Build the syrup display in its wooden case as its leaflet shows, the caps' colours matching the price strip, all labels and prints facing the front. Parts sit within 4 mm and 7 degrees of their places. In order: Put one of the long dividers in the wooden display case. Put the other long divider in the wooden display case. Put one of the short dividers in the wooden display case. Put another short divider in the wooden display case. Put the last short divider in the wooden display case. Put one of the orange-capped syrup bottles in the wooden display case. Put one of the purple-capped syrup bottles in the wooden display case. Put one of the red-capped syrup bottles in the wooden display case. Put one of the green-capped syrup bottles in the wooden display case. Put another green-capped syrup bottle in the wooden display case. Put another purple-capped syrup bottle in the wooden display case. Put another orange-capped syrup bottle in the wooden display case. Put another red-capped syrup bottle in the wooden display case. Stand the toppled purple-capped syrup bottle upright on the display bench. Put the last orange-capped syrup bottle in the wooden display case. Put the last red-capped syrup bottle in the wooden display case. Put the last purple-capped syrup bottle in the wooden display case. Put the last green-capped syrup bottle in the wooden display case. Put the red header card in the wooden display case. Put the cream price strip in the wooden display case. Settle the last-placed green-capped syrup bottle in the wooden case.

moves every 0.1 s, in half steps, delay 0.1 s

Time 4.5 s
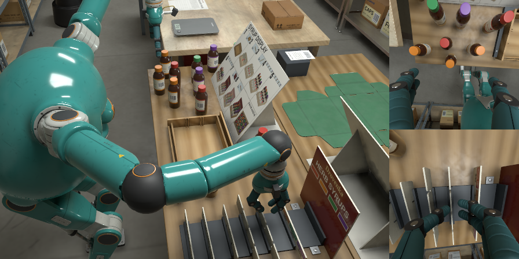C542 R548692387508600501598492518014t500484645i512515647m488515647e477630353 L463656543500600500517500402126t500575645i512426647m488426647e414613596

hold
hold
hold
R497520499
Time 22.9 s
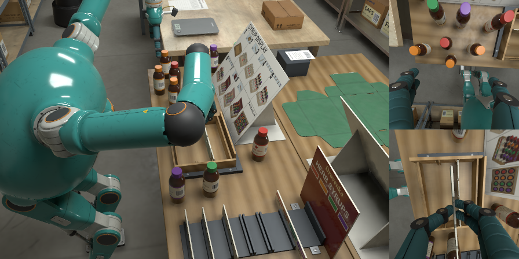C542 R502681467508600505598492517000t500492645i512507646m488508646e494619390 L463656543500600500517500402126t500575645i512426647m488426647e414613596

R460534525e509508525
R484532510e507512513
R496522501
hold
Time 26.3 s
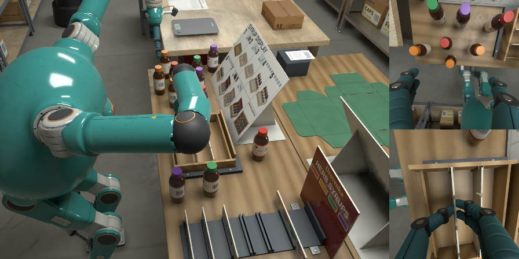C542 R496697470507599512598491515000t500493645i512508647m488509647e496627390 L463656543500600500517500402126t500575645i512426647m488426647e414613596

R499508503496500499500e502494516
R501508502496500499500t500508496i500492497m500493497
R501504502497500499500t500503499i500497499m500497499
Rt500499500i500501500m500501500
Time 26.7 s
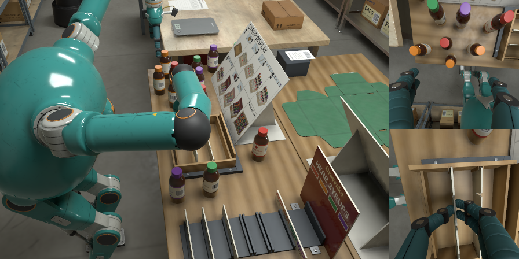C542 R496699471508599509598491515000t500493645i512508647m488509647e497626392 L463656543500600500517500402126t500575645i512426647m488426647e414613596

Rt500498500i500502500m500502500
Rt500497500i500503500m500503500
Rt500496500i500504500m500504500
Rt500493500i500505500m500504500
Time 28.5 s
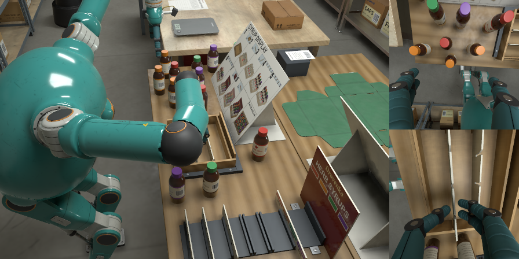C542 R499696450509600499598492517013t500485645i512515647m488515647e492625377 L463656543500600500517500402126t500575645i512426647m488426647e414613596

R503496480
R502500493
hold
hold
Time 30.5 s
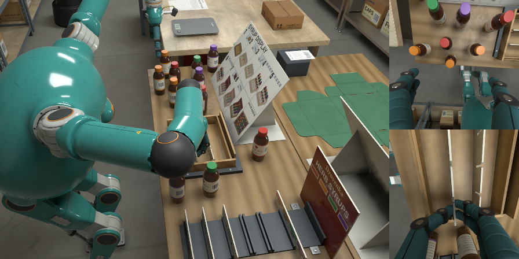C542 R500698444508600502598492517000t500492645i512506646m488506646e488626370 L463656543500600500517500402126t500575645i512426647m488426647e414613596

R499514498507500502500
hold
hold
hold
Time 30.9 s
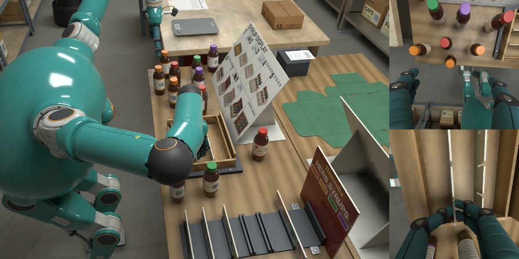C542 R500700443507600505598492516000t500492645i512506646m488506646e487627368 L463656543500600500517500402126t500575645i512426647m488426647e414613596

R502506499503500501500
R501512497504500501500
R501514497504500501500
R500510500
hold
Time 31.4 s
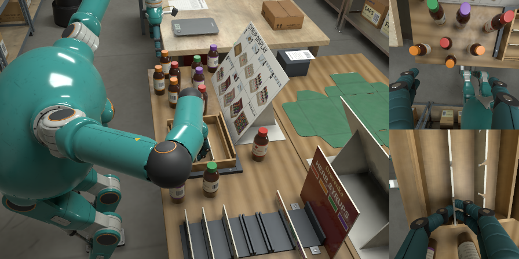C542 R501702443507599507598492516000t500492645i512506646m488506646e487628367 L463656543500600500517500402126t500575645i512426647m488426647e414613596

hold
Rt500516492i500486494m500487494 L511502507500506500500t500496500i500504500m500504500
Rt500506497i500495498m500495498 L527506516500512500500t500488500i500512500m500512500
Rt500499500i500501500m500501500 L548510528500522500500t500488500i500512500m500512500
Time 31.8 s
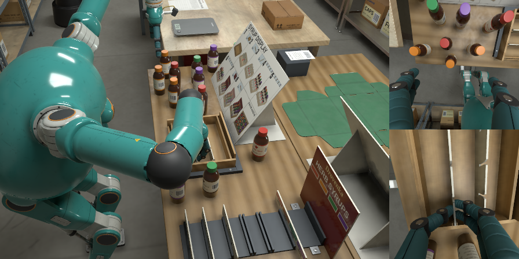C542 R501702443507599507598492516000t500492645i512506646m488507646e487628367 L464656543500600500516500401126t500574646i512427647m488427647e414613596

R500498500t500498500i500502500m500502500 L567514538500530500500t500490500i500511500m500511500
R500484500t500497500i500503500m500503500 L575514543500534500500t500493500i500511500m500511500
R500466500t500497500i500504500m500504500 L577516545499536498500t500495500i500511500m500511500
R502436495t500494500i500506500m500506500 L577516545499538498500t500495500i500511500m500511500
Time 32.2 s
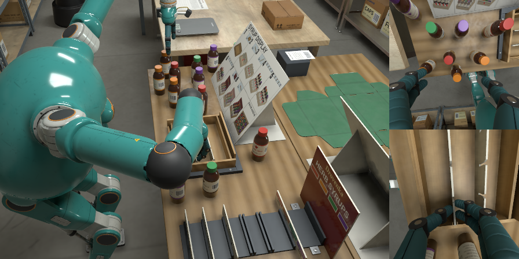C542 R500700443507599507598492516003t500489645i512509647m488509647e486627366 L479659552499600500492500400097t500559646i512445647m488445647e421615595

R505412485t500496500 L577516543501538497500t500494500i500511500m500511500e536500487
R512412462 L577514543501536497500t500492500i500511500m500511500e539498484
R521422440498500501500 L577514545501536497500t500491500i500511500m500511500
R526428425e450478454 L579516544499536498500t500491500i500512500m500512500
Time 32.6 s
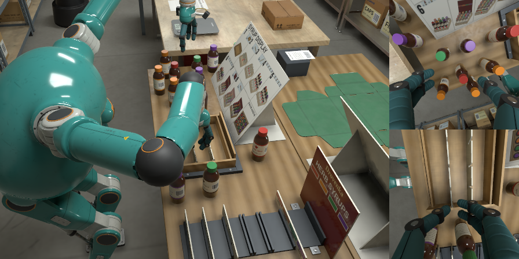C542 R502685439507599508598492516013t500484645i512514647m488514647e482622362 L493662561499600500468500405079t500553646i512456647m488456647e427615593

R527436420497500499500 L579516544499536498500t500491500i500512500m500512500
R531450413497500499500 L577514545501538497500t500491500i500510500m500510500
R535470407496500499500 L577514543501538497500t500492500i500506500m500506500
R535496403 L577516543501536497500t500489500i500504500m500504500
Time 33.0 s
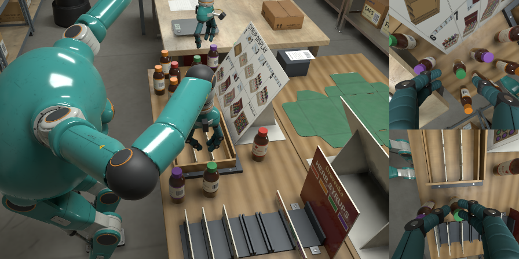C542 R508671422508599506598491516013t500484645i512515647m488515647e471619352 L510666571499600499444499417055t500542646i512470647m488470647e439617588

R535514403496498499500 L574516540501534497500t500495499e558510460
R532532406 L556512531501526497500t500491498i500508498m500508498
R533542408496500499500 L535506520501516497500t500496500i500500499m500500499
R531548408 L516504509501508497500t500493499i500504499m500504499
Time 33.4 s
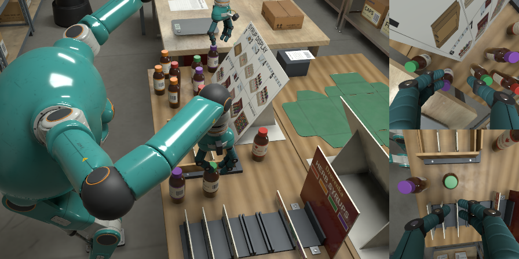C542 R515673401507600504598492517013t500484645i512515647m488515647e461622343 L524669580499600499426499433040t500532645i512475647m488475647e451620580

R530548411497500499500 Lt500498501i500497501m500497501
R528552418497500499500
R526554429497500499500 L500498500
R516550456497500499500
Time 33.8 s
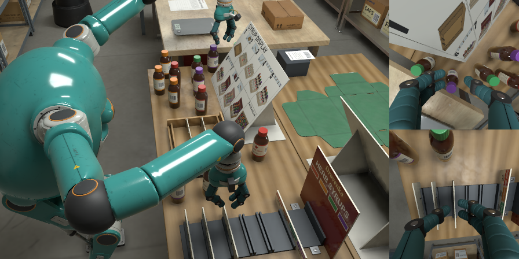C542 R522685380507600502598492517013t500484645i512515647m488515647e455626339 L526669581500600500423500436036t500527646i512475647m488475647e453621579

R506540481 Li500499500m500499500
R501522496
hold
hold
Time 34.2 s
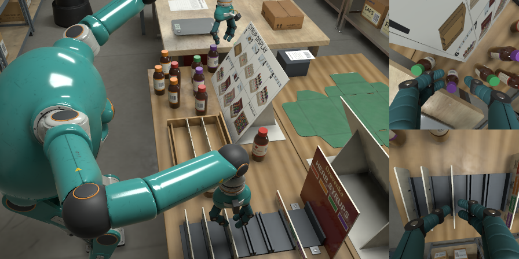C542 R524692376508600502598492518013t500484645i512515647m488515647e455627338 L527669581500600500423500436037t500528646i512474647m488474647e453621579

R501520502
R501538504
R501542504
R501534502t500504500i500495500m500496500
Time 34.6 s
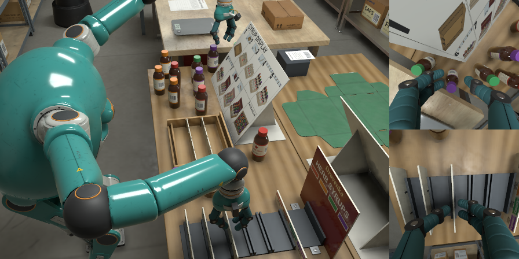C542 R524697376508600501598492517013t500484645i512515647m488515647e456628338 L527669581500600500423500436037t500528646i512474647m488474647e452621579

R500524500500502500500i500494500m500495500
R500516500t500505500i500494500m500495500
Rt500505500i500494500m500495500
Rt500505500i500494500m500495500
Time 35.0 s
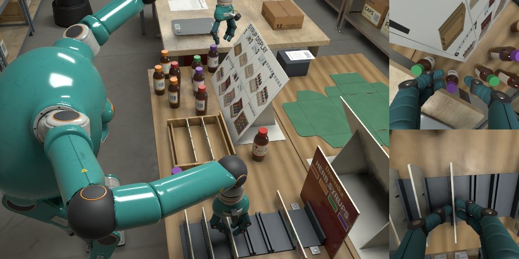C542 R524702376508600501598492517003t500489645i512509647m488510647e457629339 L526669581500600500423500436037t500528646i512474647m488474647e452621579

Rt500502500i500498499m500495500
Rt500503499i500497498m500498499
Rt500507496i500494496m500496497
Rt500512494i500490496m500493496
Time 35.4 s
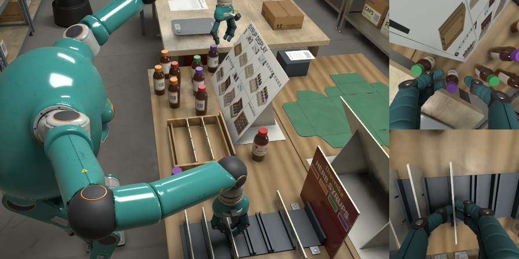C542 R524702376508600501598492517000t500490646i512507647m488508647e456629339 L526669581500600500423500436037t500528646i512474647m488474647e452621579

R500498500m500492496 L497500499
R500482500 L488500489500502500500
R500466500 L474500480500504500500
R500456500 L449498463500508500500
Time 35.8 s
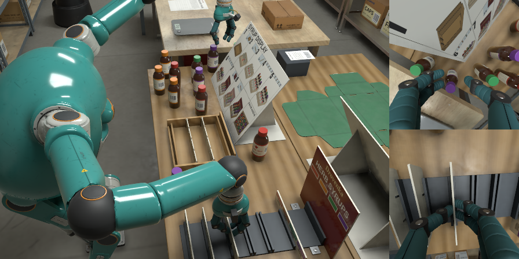C542 R524701376508600501598492517000t500492645i512507647m488507646e456628339 L526669580500600500423500436037t500528646i512474647m488474647e451620580

R501454504500496500500i500491496 L429498449500512500500
R514466521500490500500e517492511 L419498440501514502500
R529482539498482501500e538492523 L416500436501514502500
R540486560498472501500 L416502436498514501500
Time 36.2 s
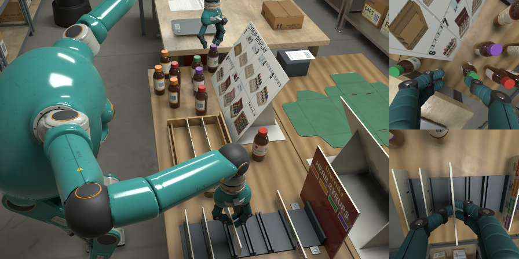C542 R525692378508600502598492520000t500492645i512506647m488507646e457627339 L512669570501600501418501443037t500528646i512474647m488474647e440619588

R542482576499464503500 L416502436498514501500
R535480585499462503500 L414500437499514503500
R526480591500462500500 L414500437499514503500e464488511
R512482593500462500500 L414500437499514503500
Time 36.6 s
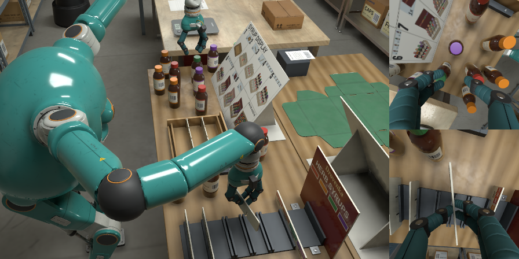C542 R534688396506600502589494546000t500492645i512506647m488507646e473626350 L492669554501600500412501453037t500528646i512474647m488474647e428617594

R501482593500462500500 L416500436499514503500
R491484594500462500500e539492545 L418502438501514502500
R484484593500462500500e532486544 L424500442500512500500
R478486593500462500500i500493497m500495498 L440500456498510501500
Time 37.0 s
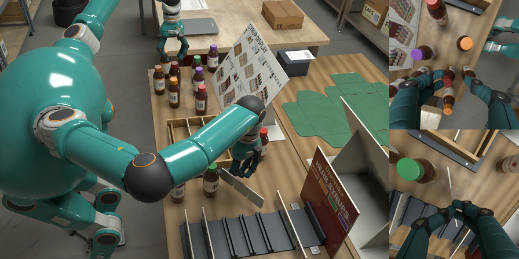C542 R534684413505600504574494567000t500496643i512503645m488504645e479625358 L476669542501600501408501461037t500528646i512474647m488474647e424616595

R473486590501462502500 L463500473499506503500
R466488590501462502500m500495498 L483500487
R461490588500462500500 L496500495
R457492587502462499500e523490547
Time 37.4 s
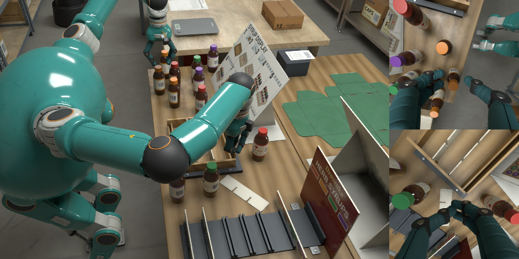C542 R528681433503600505552495585000t500496643i512503645m488504645e486624368 L467669535500600500406500466037t500528646i512474647m488474647e423615594

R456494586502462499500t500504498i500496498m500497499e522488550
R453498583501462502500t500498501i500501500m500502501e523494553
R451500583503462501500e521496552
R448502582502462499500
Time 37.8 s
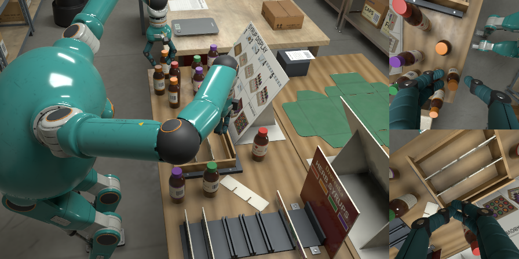C542 R517680454501600506522494597000t500495644i512504645m488505645e493622382 L467669535500600500406500466037t500528646i512474647m488474647e423615594

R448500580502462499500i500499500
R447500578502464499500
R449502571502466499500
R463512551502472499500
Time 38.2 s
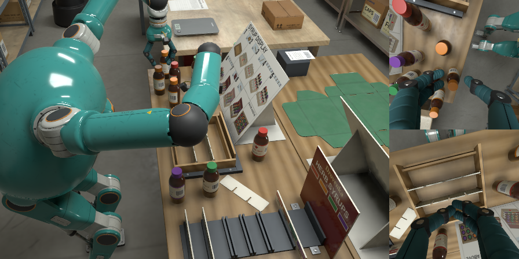C542 R506680471500600507495493600000t500494644i512504646m488505645e496622395 L467669535500600500406500466037t500528646i512474647m488474647e423615594

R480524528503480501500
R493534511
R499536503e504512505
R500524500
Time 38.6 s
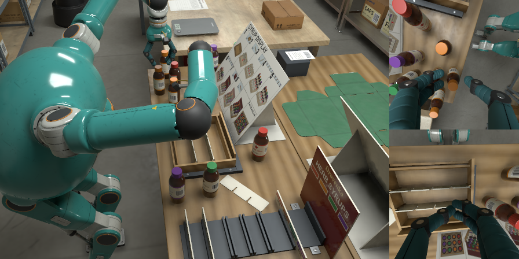C542 R502686477498600508483492598000t500494644i512504646m488505645e498625398 L467669535500600500406500466037t500528646i512474647m488474647e423615594

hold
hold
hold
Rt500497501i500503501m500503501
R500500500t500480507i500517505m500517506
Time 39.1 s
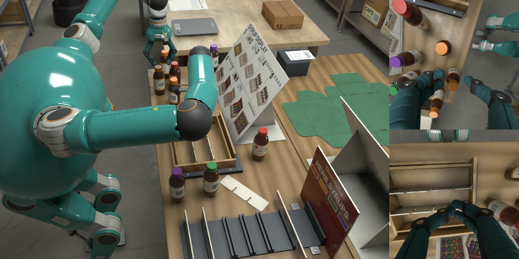C542 R502688477498600508483492598000t500494644i512504646m488505645e498626398 L467669535500600500406500466037t500528646i512474647m488474647e423615594

Rt500458508i500543507m500543507
Rt500448503i500556502m500551503
Rt500455496i500542498m500549495
Rt500470494i500526496m500530494
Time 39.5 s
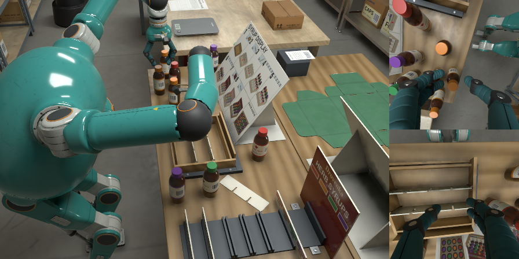C542 R502688477498600508483492598069t500456653i512542653m488542653e498626398 L467669535500600500406500466037t500528646i512474647m488474647e423615594

Rt500484495i500518495m500517495
hold
Rt500496498
R504498492500502500500t500507499i500494498m500493499
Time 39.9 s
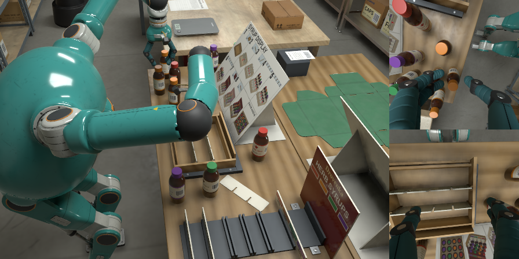C542 R502688477498600508483492598126t500426646i512572647m488573647e498626398 L467669535500600500406500466037t500528646i512474647m488474647e423615594

R512494481500506500500t500512500i500489500m500489500
R524486460498514501500t500512500i500489500m500489500
R539478437496524501500t500509500i500489500m500489500
R548474419496530501500t500506500i500489500m500489500
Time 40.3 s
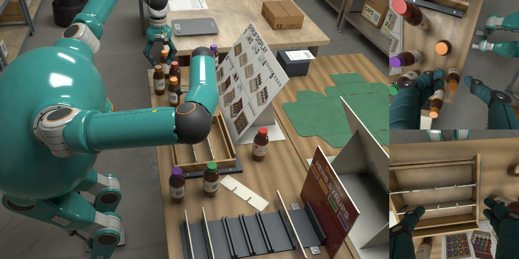C542 R505686473499600508488492599109t500437646i512563647m488563647e497625394 L467669535500600500406500466037t500528646i512474647m488474647e423615594

R550472414496530501500t500505500i500490500m500489500e476486432
R552472414496530501500t500505500i500489500m500489500e475486441
R552470414496532501500t500507499i500489496m500489496e474488445
R552472414496532501500t500508499i500489493m500489492e476494451
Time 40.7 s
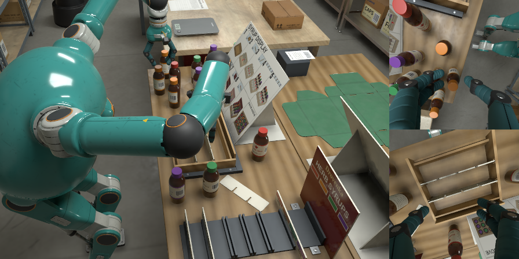C542 R515680455499600506511495599088t500444646i512550647m488549647e492623381 L467669535500600500406500466037t500528646i512474647m488474647e423615594

R554472413498532501500t500508500i500491490m500491490e476492456
R551490416496532501500t500508496
R547514422496530499500t500509493i500497494m500497495
R540546433496530499500t500509490m500498497
